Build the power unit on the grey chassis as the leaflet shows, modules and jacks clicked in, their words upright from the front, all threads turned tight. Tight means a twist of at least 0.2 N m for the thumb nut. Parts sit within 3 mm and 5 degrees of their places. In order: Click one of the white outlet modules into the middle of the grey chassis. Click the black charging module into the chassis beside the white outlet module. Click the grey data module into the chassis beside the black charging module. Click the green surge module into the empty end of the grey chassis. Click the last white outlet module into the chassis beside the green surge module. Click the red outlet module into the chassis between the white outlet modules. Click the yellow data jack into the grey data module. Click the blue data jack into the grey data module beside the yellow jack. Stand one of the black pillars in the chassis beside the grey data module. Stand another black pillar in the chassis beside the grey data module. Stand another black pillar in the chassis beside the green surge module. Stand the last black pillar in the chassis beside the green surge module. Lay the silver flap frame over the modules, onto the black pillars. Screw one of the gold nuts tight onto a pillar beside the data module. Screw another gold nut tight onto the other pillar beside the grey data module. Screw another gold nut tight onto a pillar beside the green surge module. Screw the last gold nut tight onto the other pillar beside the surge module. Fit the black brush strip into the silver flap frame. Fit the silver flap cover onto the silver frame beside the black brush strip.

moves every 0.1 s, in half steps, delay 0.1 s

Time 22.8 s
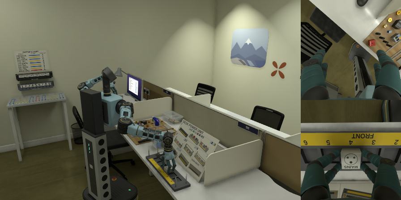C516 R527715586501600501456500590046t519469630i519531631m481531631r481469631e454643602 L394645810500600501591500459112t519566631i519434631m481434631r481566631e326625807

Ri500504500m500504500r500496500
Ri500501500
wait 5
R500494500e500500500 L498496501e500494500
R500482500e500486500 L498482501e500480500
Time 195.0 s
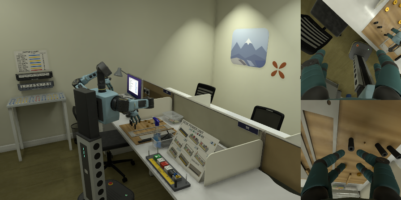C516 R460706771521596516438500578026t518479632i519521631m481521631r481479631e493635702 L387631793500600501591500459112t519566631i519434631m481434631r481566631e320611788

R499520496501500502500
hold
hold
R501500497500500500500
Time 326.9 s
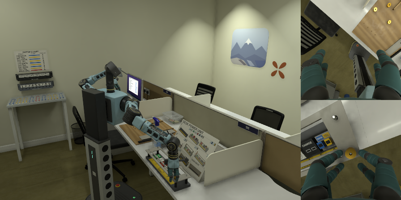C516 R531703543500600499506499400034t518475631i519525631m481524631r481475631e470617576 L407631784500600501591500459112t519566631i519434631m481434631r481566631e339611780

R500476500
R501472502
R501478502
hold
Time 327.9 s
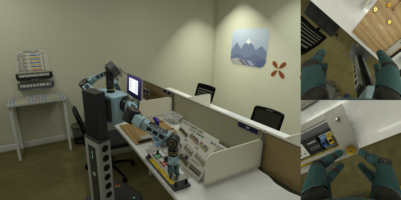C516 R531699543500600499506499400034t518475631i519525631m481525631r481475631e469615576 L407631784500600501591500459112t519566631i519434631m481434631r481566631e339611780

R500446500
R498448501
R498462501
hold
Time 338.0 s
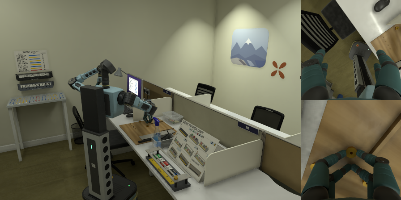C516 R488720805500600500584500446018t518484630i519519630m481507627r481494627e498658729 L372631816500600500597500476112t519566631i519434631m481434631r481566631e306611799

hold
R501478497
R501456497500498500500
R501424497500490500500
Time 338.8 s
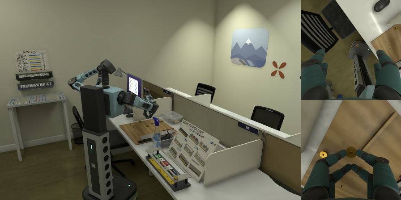C516 R490704804500600501590500456018t518484631i519518631m481506627r481494627e501654728 L372631816500600500597500476112t519566631i519434631m481434631r481566631e306611799

R590414401498442501500e574460413
R607450383498440501500e571470391
R614474374498440501500
R614490374498442501500
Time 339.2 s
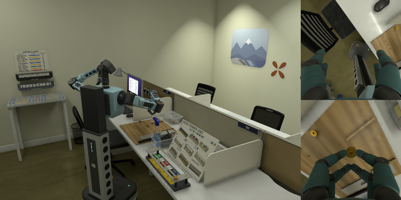C516 R503691790500600501599500485018t518484631i519518631m481506627r481494627e512647716 L372631816500600500597500476112t519566631i519434631m481434631r481566631e306611799

R610496380498444501500
R598498393498452501500
R584498407497460499500
R566498427497474499500
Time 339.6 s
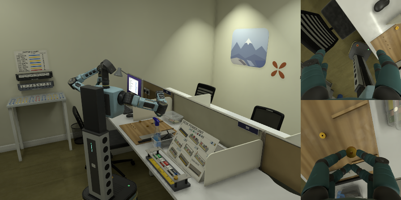C516 R519690772500600501599500514018t518484631i519518631m481506627r481494627e519644697 L372631816500600500597500476112t519566631i519434631m481434631r481566631e306611799

R549498444
R529500465
hold
hold
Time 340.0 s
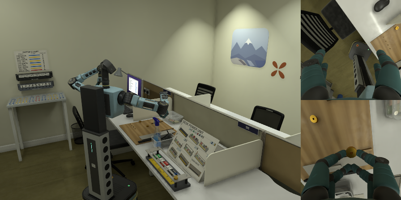C516 R527690763500600500598500522018t518484631i519518631m481506627r481494627e521641687 L372631816500600500597500476112t519566631i519434631m481434631r481566631e306611799

R501498497
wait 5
R497498499
hold
hold
B498498500
B491491500
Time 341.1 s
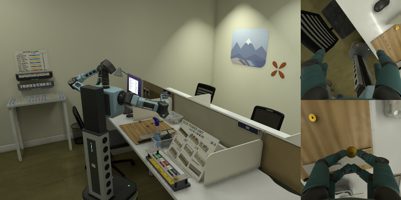C516 R527690763500600500598500522018t518484631i519518631m481506627r481494627e521641687 L372631816500600501597500476112t519566631i519434631m481434631r481566631e306611799

B480481500
B470471499
R503498486503500501500 B462463499
B456458499
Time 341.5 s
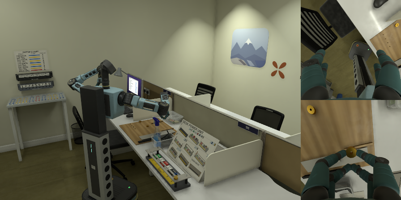C516 R529690755500600499598500522018t518484631i519518631m481506627r481494627e522641677 L373632807500600500597500476112t519566631i519434631m481434631r481566631e308611790

B453455499
R499500503 B453455499
B456457499
B461463499
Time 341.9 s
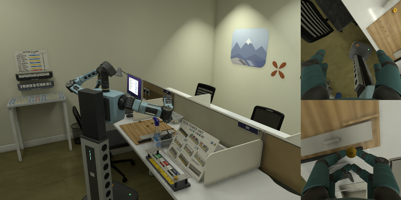C516 R534690728500600500598500522018t518484631i519518631m481506627r481494627e527641652 L378631781500600501597500476112t519566631i519434631m481434631r481566631e312611765

B469470499
B478479499
B489489500
hold
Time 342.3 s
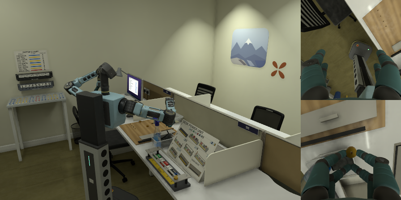C516 R537690709500600501598500521018t518484631i519518631m481506627r481494627e530641633 L382631762499600501597501476112t519566631i519434631m481434631r481566631e316611747

hold
hold
hold
hold
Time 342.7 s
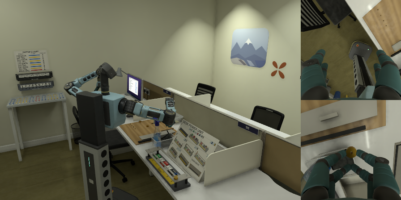C516 R537690709500600500598500522018t518484631i519518631m481506627r481494627e530641633 L382632763500600500597500476112t519566631i519434631m481434631r481566631e316611746

R501478485500494500500
R504458477500488500500
R506426461500474500500
R511400444500460500500
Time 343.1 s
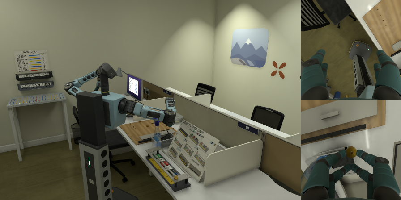C516 R537688707500600500597500524018t518484631i519518631m481506627r481494627e530640631 L382631762500600501597500476112t519566631i519434631m481434631r481566631e316611746

R513374428500446500500
R517358412500436500500
R521358393498432501500
R524368375498430501500
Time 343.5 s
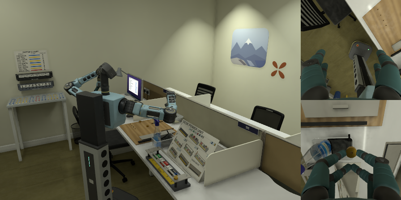C516 R539671698500600501588499547018t518484631i519518631m481506627r481494627e531633623 L382631762500600500597500476112t519566631i519434631m481434631r481566631e316611746

R530394355498428501500
R532422340498428501500
R535452325498428501500
R537472318498428501500t501511496i500480492e406424358
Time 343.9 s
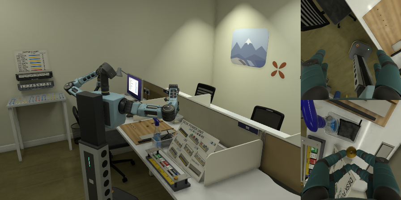C516 R544653678500600501565499576018t518484631i519518631m481506627r481494627e527623607 L382631762500600500597500476112t519566631i519434631m481434631r481566631e316611746

R538486316498428501500e392430370
R538494316498428501500e389446391
R538500316498428501500e392460409
R535506315498428501500e398474426
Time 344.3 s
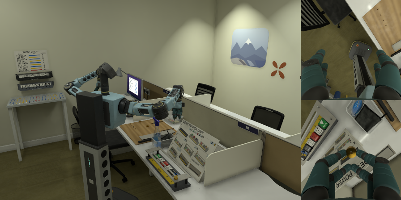C516 R549650650500600501532499595018t519484631i519518631m481506627r481494627e512612586 L382631762500600500597500476112t519566631i519434631m481434631r481566631e316611746

R534518315497430499500e405488438
R527532316497430499500
R522552320497430499500
R514570327497428499500
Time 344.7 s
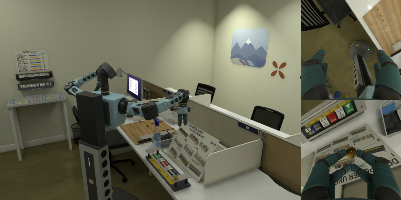C516 R555652622499600501494499600018t519484631i519518631m481506627r481494627e496609575 L382631762500600500597500476112t519566631i519434631m481434631r481566631e316611746

R508586334497428499500
R502598340497428499500
R499606344497428499500
R498610346497428499500
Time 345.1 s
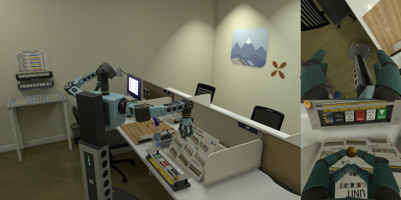C516 R557664597500600501457499590018t519484631i519518631m481506627r481494627e486611570 L382631762500600500597500476112t519566631i519434631m481434631r481566631e316611746

R498610351497430499500
R499606359497432499500
R496598375497440499500
R497586394497450499500
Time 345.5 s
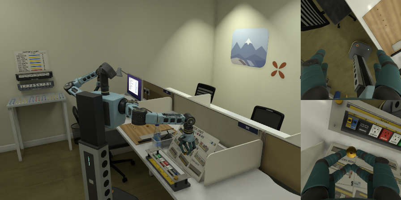C516 R557681574499600501427499568018t519484631i519518631m481506627r481494627e482616568 L382631762500600501597500476112t519566631i519434631m481434631r481566631e316611746

R497572422497466499500
R498556445
R498536468
hold
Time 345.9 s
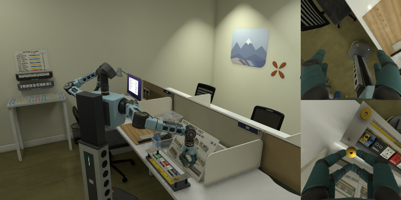C516 R557693560499600501414499551018t519484631i519518631m481506627r481494627e483621568 L382631761500600501597500476112t519566631i519434631m481434631r481566631e316611746

R498506494497500499500t499511496i501481492
Ri501481492
Ri501481492
Ri501480492
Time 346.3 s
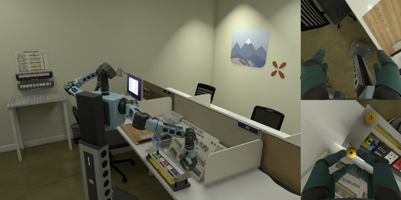C516 R557696558499600500413499550018t518484631i519518631m481506627r481494627e484621568 L382631761500600501597500476112t519566631i519434631m481434631r481566631e316611746

R500500500i501480492
Ri501481492
R497504499500494500500i501481492
R492512497500482500500i501481492
R487518494500472500500i501480492
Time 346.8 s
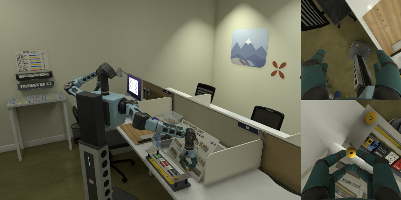C516 R557696558499600500413500549018t518484631i519518631m481506627r481494627e484621568 L382631761500600501597500476112t519566631i519434631m481434631r481566631e316611746

R484522491500468500500i501480492
R486520492500472500500i501480492
R492518495499482498500i501481492
R495514498i501481492
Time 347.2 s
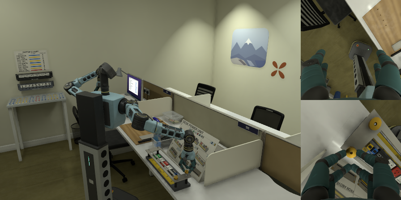C516 R555699557499600500407499536018t518484631i519518631m481506627r481494627e483623568 L382631761500600501597500476112t519566631i519434631m481434631r481566631e316611746

R497514499i501480492
R498512501500498500500i501480492
R500512500i501480492
R498510501i501481492
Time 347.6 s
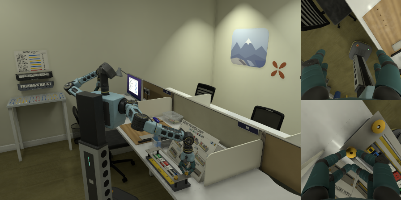C516 R554702556500600500405500532018t518484631i519518631m481506627r481494627e482623568 L382631761500600501597500476112t519566631i519434631m481434631r481566631e316611746

Ri501481492
Ri501481492
Ri501481492
Ri501481492
Ri501481492
Ri501481492
R501502497500510500500i501481492
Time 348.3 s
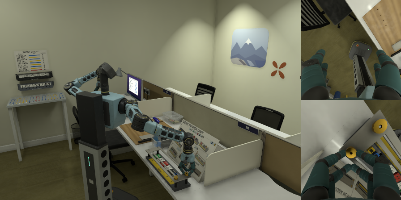C516 R554703556500600499405500532018t518484631i519518630m481506627r481494627e483624568 L382631762500600501597500476112t519566631i519434631m481434631r481566631e316611746

R503502497500526500500i501481492
R507502495500550500500i501481492
R510502492500576500500e512506504
R513502489500602500500e515508505
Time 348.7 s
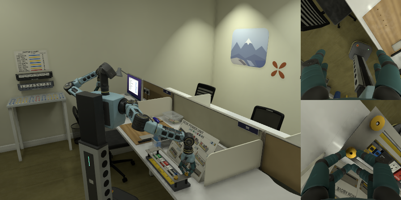C516 R555703556500600499411500545018t518484631i519518630m481506627r481494627e483624568 L382631762500600501597500476112t519566631i519434631m481434631r481566631e316611746

R513502484500626500500
R512502480500644500500
R510502477500654500500
R505500474500660500500
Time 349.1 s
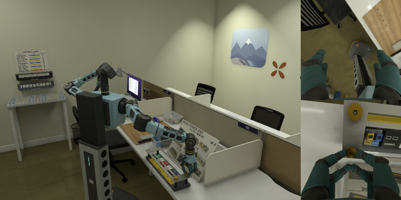C516 R557703554499600500457500590018t518484631i519518630m481506627r481494627e486625569 L382631762500600501597500476112t519566631i519434631m481434631r481566631e316611746

R500500472499660498500
R494500474499662498500
R489502476499660498500
R483502479500660500500
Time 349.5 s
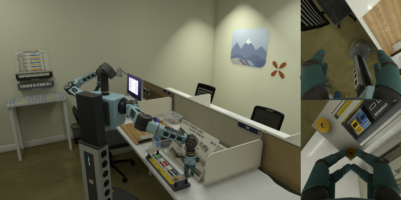C516 R557703550499600500540500592018t518484631i519518630m481506627r481494627e487624569 L382631762500600501597500476112t519566631i519434631m481434631r481566631e316611746

R480502482500658500500
R478502487500658500500
R476502492500658500500
R476502499499660498500
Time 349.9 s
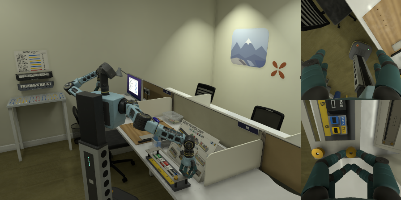C516 R554703547500600500595500531018t518483631i519518630m481506627r481494627e486623569 L382631762500600501597500476112t519566631i519434631m481434631r481566631e316611746

R475502503500660500500 L500500500
R476502509500660500500
R479502512500658500500
R483502517500660500500
